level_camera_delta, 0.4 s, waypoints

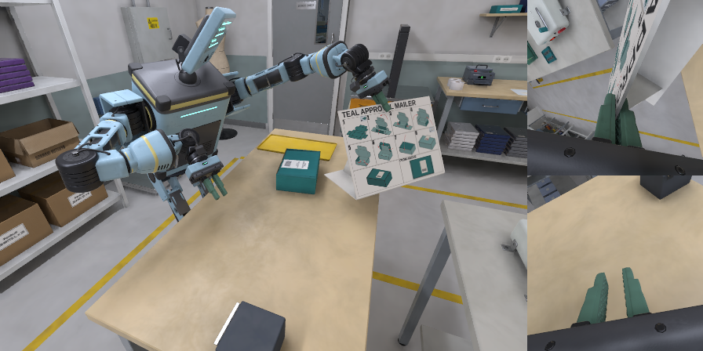R -152 492 716, 53 65 -55, -71 0 -70, 20. L 427 293 944, 57 78 -27, -34 52 79, 3. Base. Camera 650, -1 51 86, 100 2 0

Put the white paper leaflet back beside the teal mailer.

R500500500499499500500 L500499501500500500497 B483493371
